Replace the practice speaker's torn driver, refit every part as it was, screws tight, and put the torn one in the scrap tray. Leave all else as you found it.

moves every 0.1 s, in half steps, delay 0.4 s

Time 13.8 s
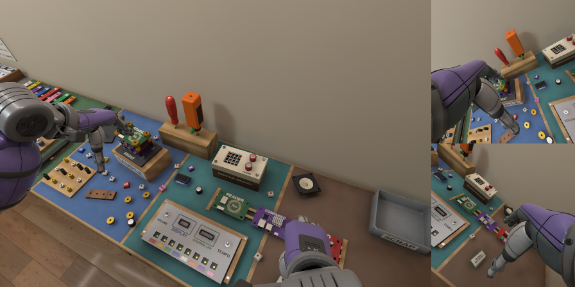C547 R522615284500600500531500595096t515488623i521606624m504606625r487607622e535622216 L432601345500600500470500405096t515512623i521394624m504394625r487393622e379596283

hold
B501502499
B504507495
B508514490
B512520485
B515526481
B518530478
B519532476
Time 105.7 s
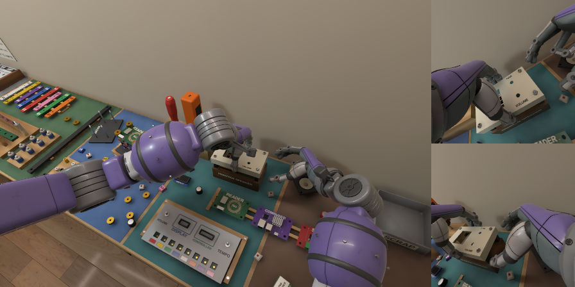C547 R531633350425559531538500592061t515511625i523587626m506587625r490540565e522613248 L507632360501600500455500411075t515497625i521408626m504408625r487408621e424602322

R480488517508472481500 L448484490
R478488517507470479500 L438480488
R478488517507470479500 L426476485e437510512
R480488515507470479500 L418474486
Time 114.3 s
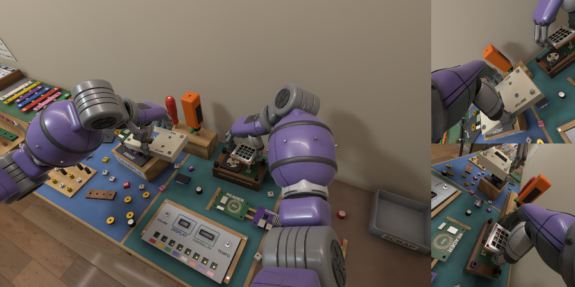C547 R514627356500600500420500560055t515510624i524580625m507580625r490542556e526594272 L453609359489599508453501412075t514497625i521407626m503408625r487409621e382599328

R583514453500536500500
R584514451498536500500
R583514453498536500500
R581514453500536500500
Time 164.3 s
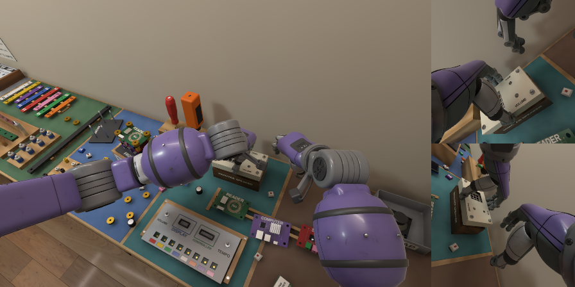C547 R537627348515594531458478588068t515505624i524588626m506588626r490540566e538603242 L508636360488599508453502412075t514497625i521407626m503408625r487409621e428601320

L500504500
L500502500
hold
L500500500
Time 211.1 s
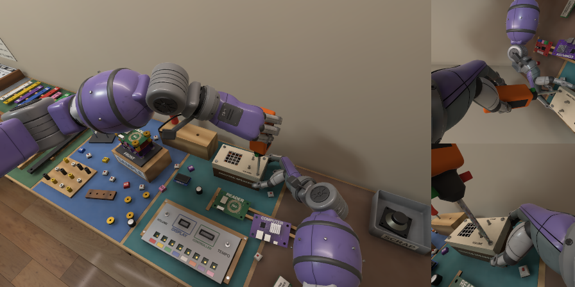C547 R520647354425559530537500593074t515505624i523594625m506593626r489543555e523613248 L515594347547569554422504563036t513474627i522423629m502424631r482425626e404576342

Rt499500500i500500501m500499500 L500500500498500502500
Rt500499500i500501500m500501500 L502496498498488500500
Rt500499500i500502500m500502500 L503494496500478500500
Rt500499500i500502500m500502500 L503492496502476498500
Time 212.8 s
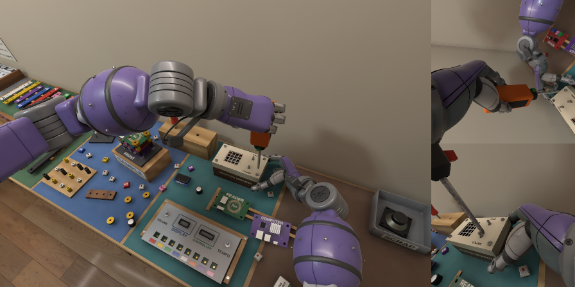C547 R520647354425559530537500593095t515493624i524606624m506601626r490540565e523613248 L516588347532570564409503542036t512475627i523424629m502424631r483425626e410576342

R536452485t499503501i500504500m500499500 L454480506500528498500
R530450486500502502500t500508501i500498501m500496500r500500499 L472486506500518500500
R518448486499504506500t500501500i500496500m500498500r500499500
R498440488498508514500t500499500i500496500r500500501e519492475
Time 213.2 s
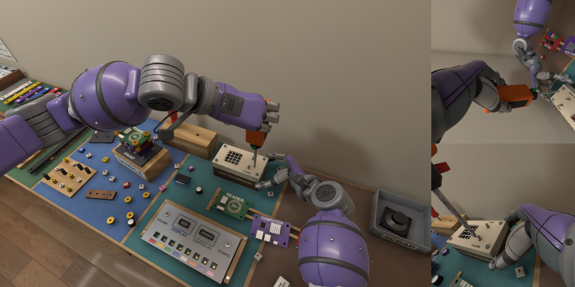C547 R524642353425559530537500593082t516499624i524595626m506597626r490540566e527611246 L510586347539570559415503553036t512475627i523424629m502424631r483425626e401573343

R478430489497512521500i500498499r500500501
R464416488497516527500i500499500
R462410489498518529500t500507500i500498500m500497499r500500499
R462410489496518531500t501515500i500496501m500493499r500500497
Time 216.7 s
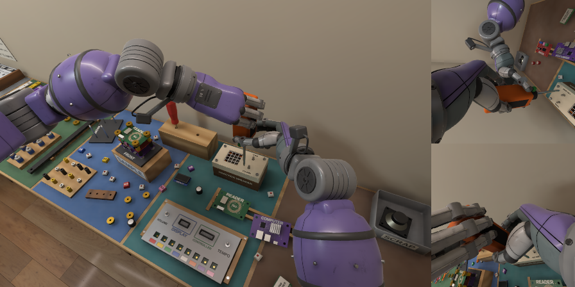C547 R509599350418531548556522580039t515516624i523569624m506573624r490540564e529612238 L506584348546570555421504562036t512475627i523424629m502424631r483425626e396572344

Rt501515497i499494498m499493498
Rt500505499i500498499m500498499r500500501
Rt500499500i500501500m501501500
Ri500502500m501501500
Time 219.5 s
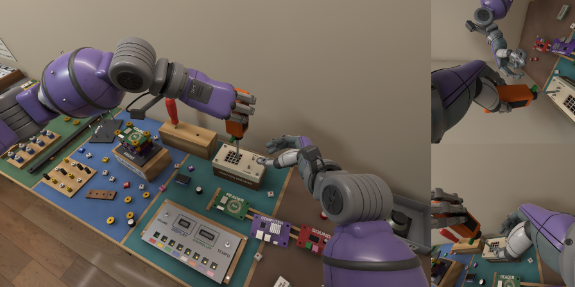C547 R520606336432560543557507582027t516527623i523569625m506568625r490540565e538605225 L499584356545570556420503560036t512475627i523424629m502424631r483425626e388571344

R502534469494496467500 L441504572500494500500
R504532471494496467500 L444504566500494500500
R504534471493494465500 L453504556
R502534471494494467500 L465504543502496500500
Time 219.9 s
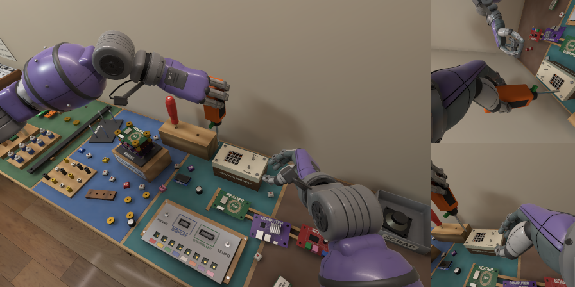C547 R522614329449578537555495584030t515525624i523570625m506570625r490540566e539604219 L486586372543569558418503557036t512475627i523424629m502424631r483425626e377570342

R502536471494496467500 L477514527
R502536469495496464500 L488522514
R502534471496496466500 L495516505
R502534471494496467500
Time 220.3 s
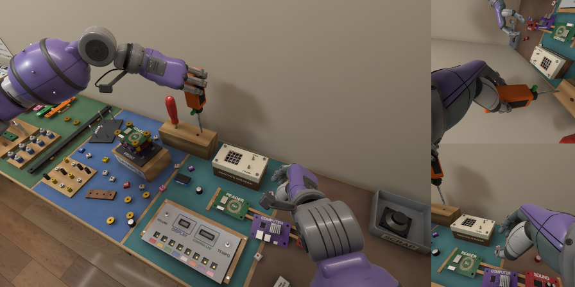C547 R523622323470590532549485586032t515524624i523570625m506570625r490540566e540603214 L475587385541570559416504554036t512475627i523424629m502424631r483425626e372570340

R502538469493496465500 L500498500
R502538471494496467500
R504538481495496474500
R505538489496498482500
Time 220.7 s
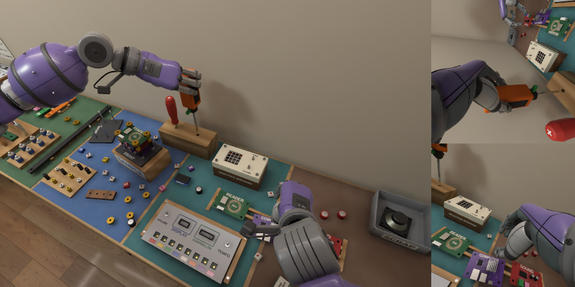C547 R525630316494596529541477588032t515524624i523570625m506570625r490540566e538604208 L472591388540569560415503553036t512475627i523424629m502424631r483425626e371572339

R503524496499498490500
hold
hold
hold
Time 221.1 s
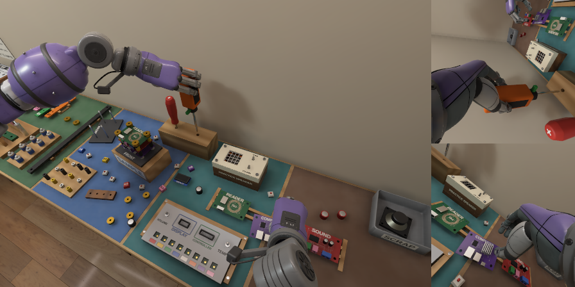C547 R527639311514596525533472590032t515524624i523570625m506570625r490540566e534606205 L472591389540569560415503553036t512475627i523424629m502424631r483425626e371572340

R491510507496502502500 L502508500498500502500
R486522514494504503500 L502518500498502502500
R488526514496504502500 L502524500
R495526509498502502500 L500526500e496504499
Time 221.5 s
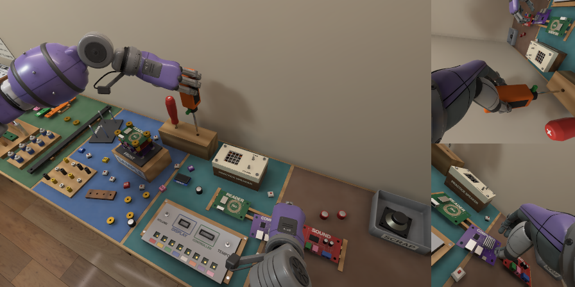C547 R527641311517595525532471590032t515524624i523570625m506570625r490540566e534606204 L472591389540569560415503553036t512475627i523424629m502424631r483425626e371572340

R501524506 L500534498
R505520505 L498542498
R502512504 L500546500
L500550500
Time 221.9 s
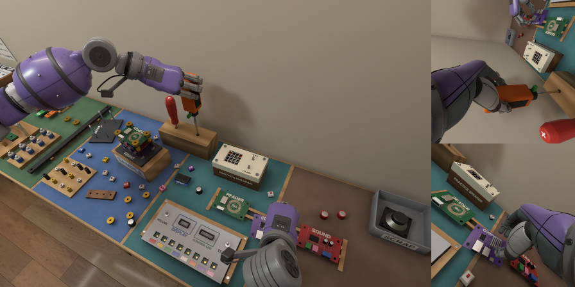C547 R525646313516596521534475590032t515524624i523570625m506570625r490540566e531610208 L473596389540570559416503554036t512475627i523424629m502424631r483425626e371573339

L500540498
L500526498
L500514500
hold
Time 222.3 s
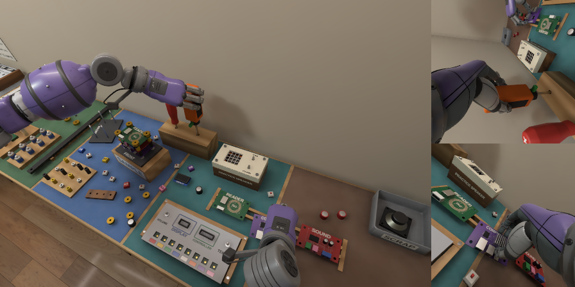C547 R525649314515597521534475590032t515524624i523570625m506570625r490540566e530611208 L472606389540570559416503554036t512475627i523424629m502424631r483425626e371577338

hold
Lt496469491i500510499m501512497r502512498
Lt498489498i500503500m500504499r501505499
Lt500501500i500499500m500499500r500499500
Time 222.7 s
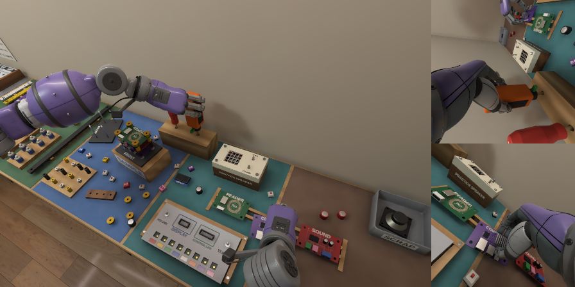C547 R525649314515596521534475590032t515524624i523570625m506570625r490540566e530611208 L473610389540570559416503554036t512475627i523424629m502424631r483425626e371579337

Li500498500m500498500r500498500
Lt500501500i500498500m500498500r500498500
Lt500501499i500498499m500498499r500498499
Lt500504499i499498499m501498499r501497498
Lt501505498i499500498m501499497r503498497
Lt502507498i499498498m502498496r503496497
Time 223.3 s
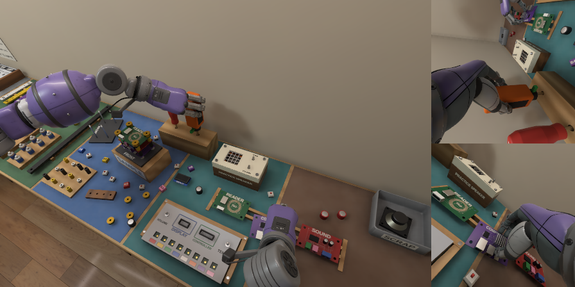C547 R525649314515597521534475590032t515524624i523570625m506570625r490540566e530611208 L472610389540570559416503554041t513478627i523422629m502422631r483422626e371579337

Lt502509498i499495498m501494496r503492498
Lt501512499i499490499m501490498r502488499
Lt501515500i499487500m500486499r501486500
Lt500512500i500489500r501489500
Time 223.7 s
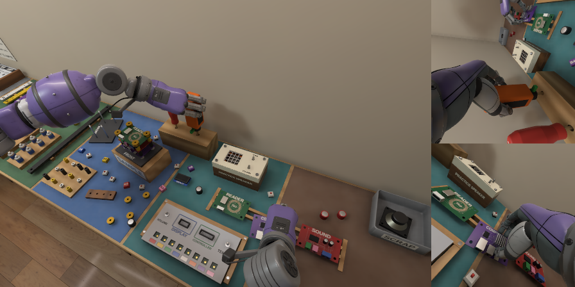C547 R525649314515596521534475590032t515524624i523570625m506570625r490540566e530611208 L472610389540570559416503554046t514482625i522421627m503421628r485420623e371579337

Lr500496500
Lm500499500r500501500
Li500500499
hold
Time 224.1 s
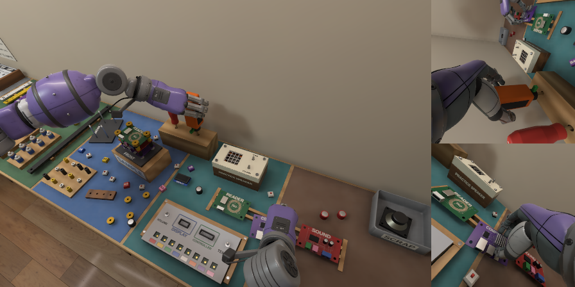C547 R525649314515596521534475590032t515524624i523570625m506570625r490540566e530611208 L472610389540570559416503554076t515498625i521407626m504407626r487404622e371579337

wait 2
Rt500503500i500498500m500497500 L492484487
Rt500506500i500496500m500495500 L483466474
Rm500495500 L476452467
Rt500502500i500496500m500495500 L471450459
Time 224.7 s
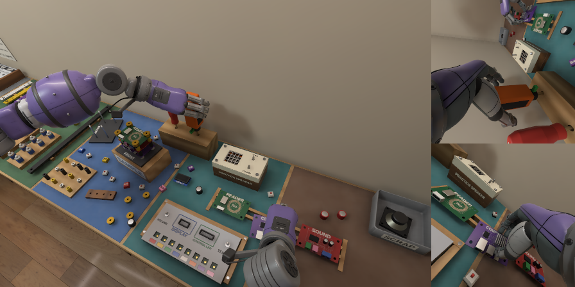C547 R525649314515596521534475590032t515524624i523570625m506570625r490540566e530611208 L472610389540570559416503554080t515501624i521406625m504406626r487405622e371579337

Rt500498500i500496500m500497500 L469462449
Rm500500499 L467480446
Ri500496501 L469494447e455480480
Ri500496500m500501500 L474498455
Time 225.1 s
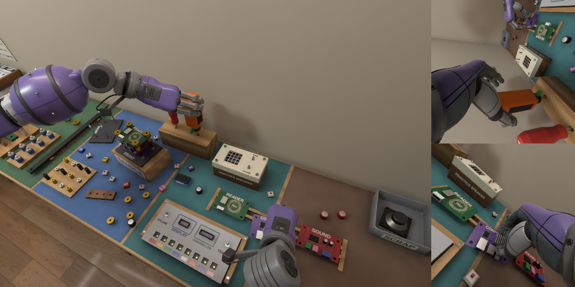C547 R525649314515596521534475590023t515528625i523566625m506566626r490540566e530611208 L468601381540570559416503554080t515501624i521406625m504406626r487405622e364574336

Ri500495500 L487500473
Rt501505499i500498499m500499500 L497502492
Rt501511498i499496499m500497499r500500498
Rt502516496i499494498m500494498r500500497
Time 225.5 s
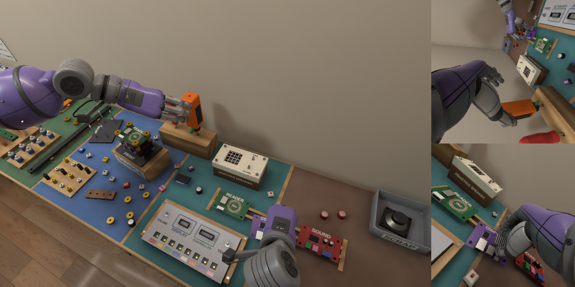C547 R525649314515596521534474590024t514525625i524562626m506565625r490540566e530611208 L461598370540570559416503554080t515501624i521406625m504406626r487405622e354570331

Rt502515496i499492497
Rt502515496i499491497m499494498r500500497
R500496500r500500497
R500490500498502500500
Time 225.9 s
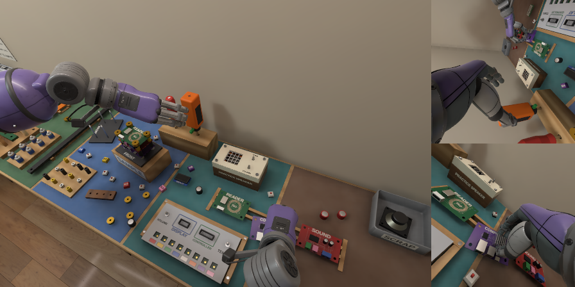C547 R525649314515597521534475590020t514528624i524562626m507564625r490540564e530611208 L461598369540570559416503554080t515501624i521406625m504406626r487405622e353570331

R503488506494506503500r500500497
R508492515487514508500e505506540
R510498519481520512500i498491497r500501497 L500500500
R509500521480522515500
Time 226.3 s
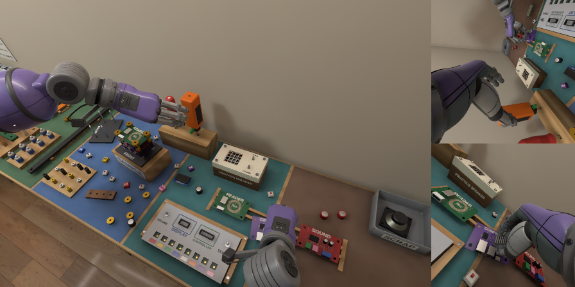C547 R525648314515597521535475590019t514528624i524562626m506564625r490540561e530611209 L461598369540570559416503554080t515501624i521406625m504406626r487405622e353570331

R509500521479520513500
R508500517481518510500r500501499
R505504511487512508500
R503508506495506505500
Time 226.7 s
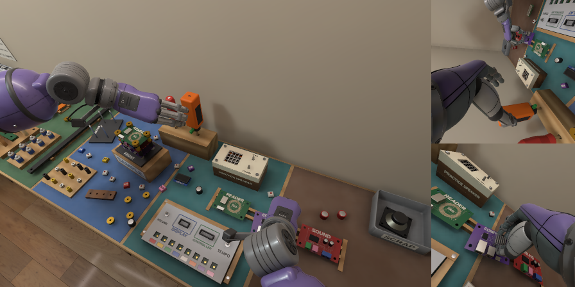C547 R527647317509599507548489587019t514528624i524562626m506563625r490541557e530613219 L461598369540570559416503554080t515501624i521406625m504406626r487405622e353570331

R502508502r500501499
hold
hold
hold
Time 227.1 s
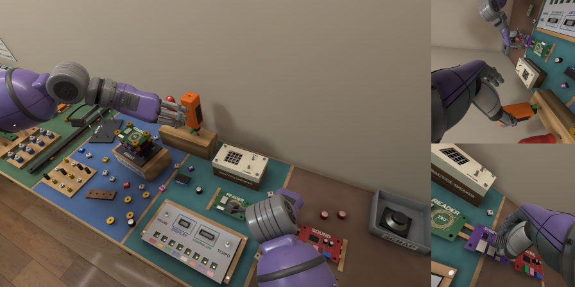C547 R528648319503600497556501583019t514528624i524562625m506563625r490542556e528614228 L461598369540570559416503554080t515501624i521406625m504406626r487405622e353570331

Rt501507499i499495499m500497499
Rt499500500i500499500m500499500
Rt500499500i500501500m500501500
Rt500499500i500502500m500502500
Rt501499500i500503500m500503500
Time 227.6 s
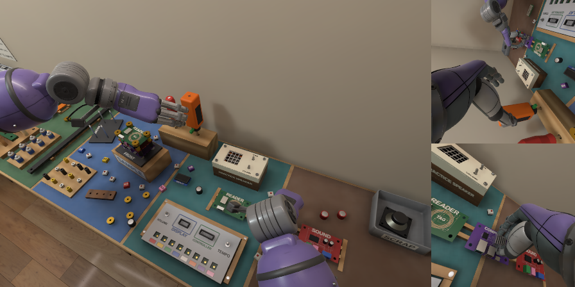C547 R528649319503600497556501583020t514528624i524562626m506564625r490543556e528614228 L461598369540570559416503554080t515501624i521406625m504406626r487405622e353570331

Rt500498500i500503500m500503500
Rt501496500i500507500m500504500r500499504
Rt500498500r500497506
Rr500498508
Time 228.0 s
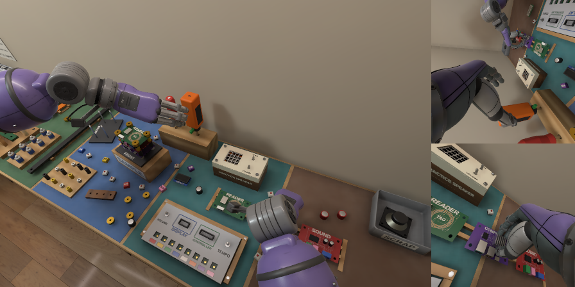C547 R528648319503600497556501583024t514526625i524564626m506566625r490543556e528614228 L461598369540570559416503554080t515501624i521406625m504406626r487405622e353570331

Rm501501500
Rr500500504
hold
hold
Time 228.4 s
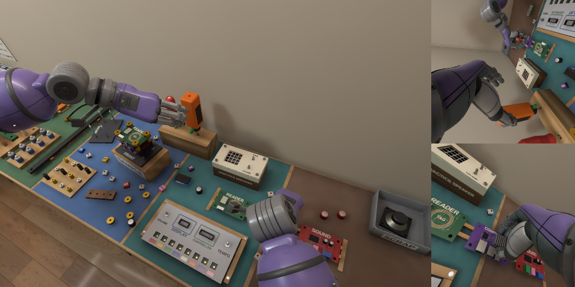C547 R528648319503600497556501583032t515523625i524570626m506569625r490540561e528614228 L461598369540570559416503554080t515501624i521406625m504406626r487405622e353570331

R500484500r500500501
R500468500
R506466501500498500500
R514474502500494500500
R534486502500486500500
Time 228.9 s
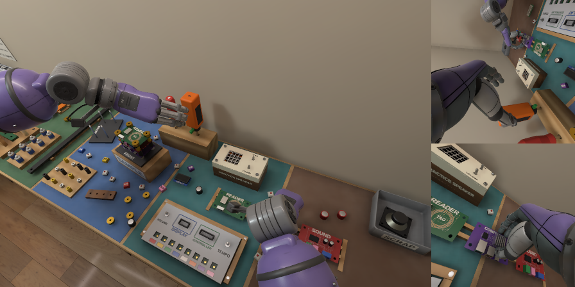C547 R528648319503600497556501583032t514523625i524571626m507570625r490540565e528614228 L461598369540570559416503554080t515501624i521406625m504406626r487405622e353570331

R555496503500476502500
R573500505500470502500
R582500508502466502500
R586500507502464504500
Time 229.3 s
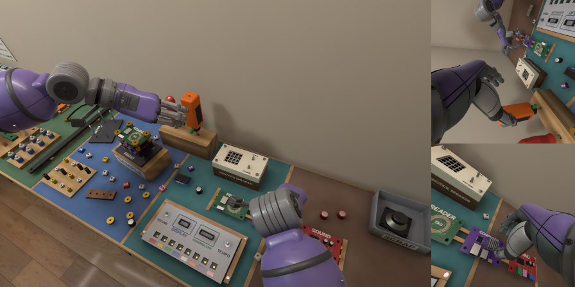C547 R530642320503600497554501584032t515523625i524571626m507570625r490540566e532611228 L461598369540570559416503554080t515501624i521406625m504406626r487405622e353570331

R583500505502466504500
R583500505502466502500
R581500506500466502500
R575498506500468502500
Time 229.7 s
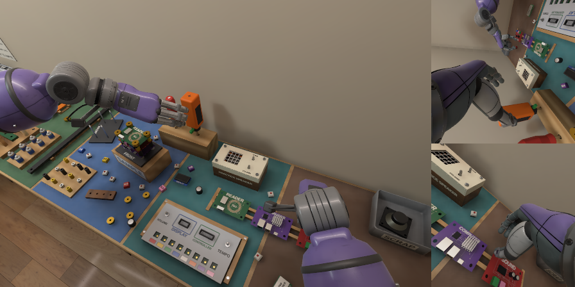C547 R546642321502600498532501595032t514523625i524571626m507570625r490540566e541603225 L461598369540570559416503554080t515501624i521406625m504406626r487405622e353570331

R565500506502472502500
R545510504502480500500
R522518501500490500500
R510512501
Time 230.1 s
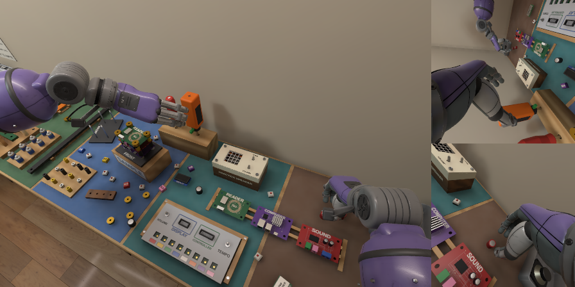C547 R565642323500600499507501600032t514523625i524571626m507570625r490540566e546595228 L461598369540570559416503554080t515501624i521406625m504406626r487405622e353570331

R502504500
hold
R500500500
R498502500
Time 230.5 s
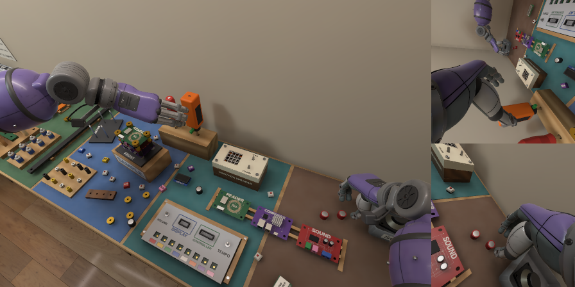C547 R573644323499600500495500600032t514523625i524571626m507570625r490540566e546594233 L461598369540570559416503554080t515501624i521406625m504406626r487405622e353570331

R490510497
R483520494502498498500
R485524494
R492522497500500500500
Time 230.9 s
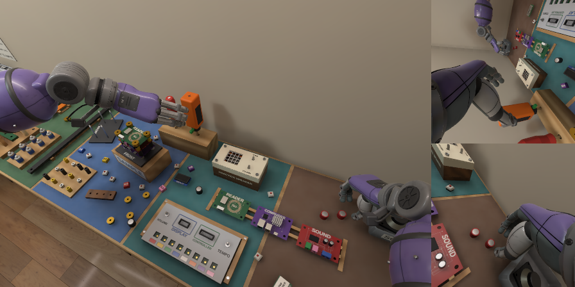C547 R573644323500600500495500600032t514523625i524571626m507570625r490540566e546595233 L461598369540570559416503554080t515501624i521406625m504406626r487405622e353570331

R496524499
R498524500
R500514500
hold
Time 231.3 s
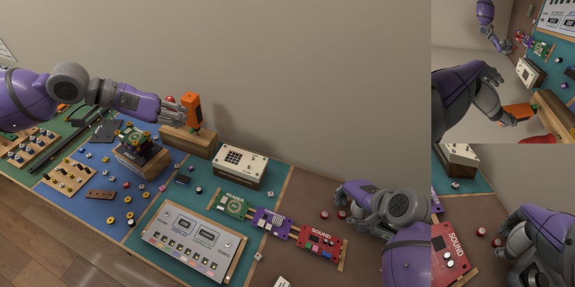C547 R570649322501600500494500600032t514523625i524571626m507570625r490540566e545597231 L461598369540570559416503554080t515501624i521406625m504406626r487405622e353570331

hold
Rt501504500i500496500m500498500
Rt501506500i500493500m500495500
hold
